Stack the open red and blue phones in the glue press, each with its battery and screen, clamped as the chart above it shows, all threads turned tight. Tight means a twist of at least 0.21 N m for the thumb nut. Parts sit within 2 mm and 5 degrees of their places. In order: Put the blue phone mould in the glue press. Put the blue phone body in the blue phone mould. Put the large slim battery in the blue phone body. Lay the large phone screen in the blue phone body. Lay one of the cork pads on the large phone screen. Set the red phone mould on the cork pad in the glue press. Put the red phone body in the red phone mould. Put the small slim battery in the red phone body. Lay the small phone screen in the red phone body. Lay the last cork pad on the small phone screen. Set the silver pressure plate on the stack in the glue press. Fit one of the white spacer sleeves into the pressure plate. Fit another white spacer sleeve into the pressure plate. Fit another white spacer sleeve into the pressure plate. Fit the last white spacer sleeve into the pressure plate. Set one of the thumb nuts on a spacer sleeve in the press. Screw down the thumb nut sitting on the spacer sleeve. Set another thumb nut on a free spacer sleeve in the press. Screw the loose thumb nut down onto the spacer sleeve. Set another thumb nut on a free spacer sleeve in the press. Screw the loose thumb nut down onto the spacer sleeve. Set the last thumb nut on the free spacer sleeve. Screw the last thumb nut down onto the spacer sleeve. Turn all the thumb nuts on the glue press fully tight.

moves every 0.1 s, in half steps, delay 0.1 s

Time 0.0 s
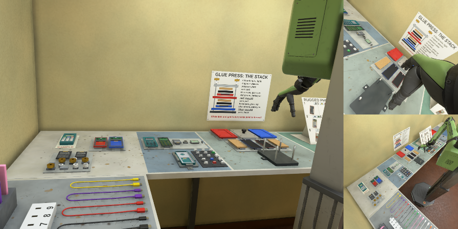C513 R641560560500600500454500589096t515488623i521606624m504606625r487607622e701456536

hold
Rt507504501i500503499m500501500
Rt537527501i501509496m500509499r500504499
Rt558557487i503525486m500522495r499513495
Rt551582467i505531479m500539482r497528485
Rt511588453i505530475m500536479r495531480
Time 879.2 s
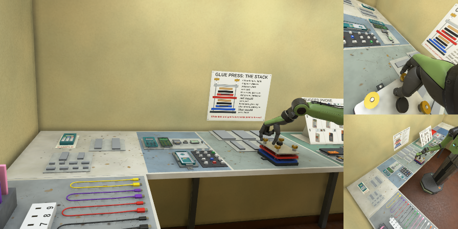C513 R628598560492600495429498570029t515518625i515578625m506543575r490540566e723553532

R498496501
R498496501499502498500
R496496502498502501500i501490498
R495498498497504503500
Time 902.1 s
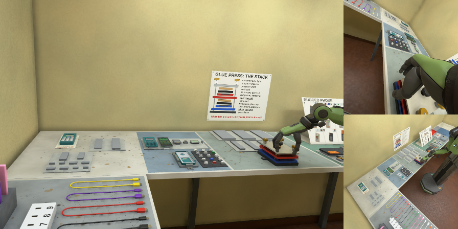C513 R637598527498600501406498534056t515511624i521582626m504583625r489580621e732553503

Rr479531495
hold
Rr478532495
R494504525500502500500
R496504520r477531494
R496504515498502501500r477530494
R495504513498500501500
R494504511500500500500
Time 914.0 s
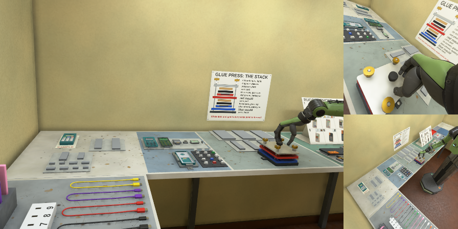C513 R647597558488599492434498575041t515519624i521575625m504574625r490573621e744542539

R512502521501506497500r496503500
R514502522r495504500
R517504523501506497500r494506500
hold
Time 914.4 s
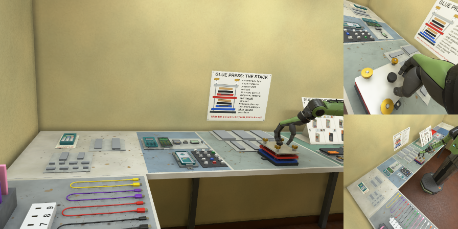C513 R647597559487599492435497576041t515519624i521575625m504574625r491571621e744541540

Rr493507500
Rr492508500
Rr492509500
Rr491509501
Rr491510501
hold
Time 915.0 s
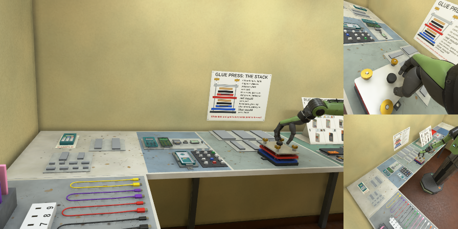C513 R646596559487599493435497576041t515519624i521575625m504575625r490573620e744541541

Rr490509501
Rr490509502
hold
Rr490510502
hold
Rr489510502
R519516522
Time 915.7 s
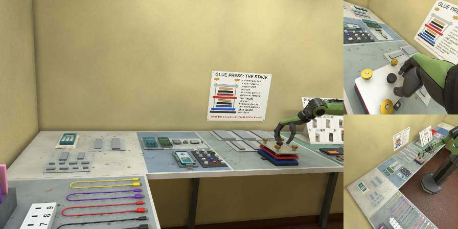C513 R646596559486599493435497575041t515519624i521575625m504575625r489574621e744541541

R517520523499506494500r488510502
R518524525r488511502
R518526525r488512502
R519526527498508495500r488514502
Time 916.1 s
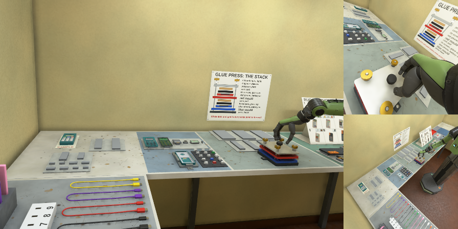C513 R645596560486599494434496575041t515519624i521575625m504575625r488570621e743541541

R519526527497510493500r487516502
R519526529497510493500r487519502
R521526528r487522502
Rr487525502
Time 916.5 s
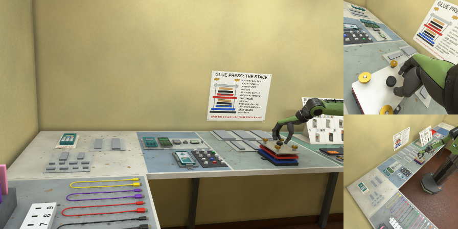C513 R644596561486599493436496577041t515519624i521575625m504575625r488565619e742542541

Rr486527503
Rr486529502
Rr485531502
Rr485533502
Rr485535501
Rr484537501
Rr484538500
Rr484538500
hold
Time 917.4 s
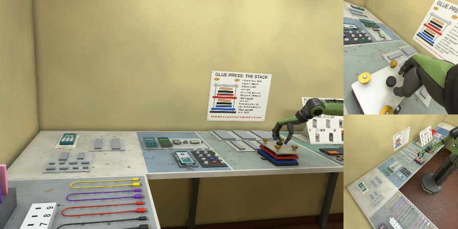C513 R644596561486599493437496577041t515519624i521575625m504575625r488569620e742542541

hold
R521524521r485535499
R517520519
R514516516
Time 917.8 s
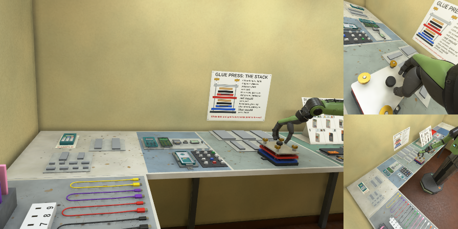C513 R647598563489599493438498578041t515519624i521575625m504575625r476600621e742542541

R496496495r506488501
R487488482500498500500r511479503
R487488482r511479502
R492492492r507485500
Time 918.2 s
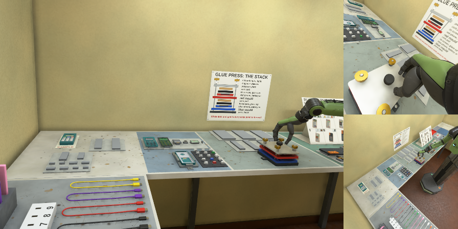C513 R645596561489599493437499578041t515519624i521575625m504575625r483585622e741543539

R495494498r504490499
R495490498
R495488498500502500500
R495486502500506500500
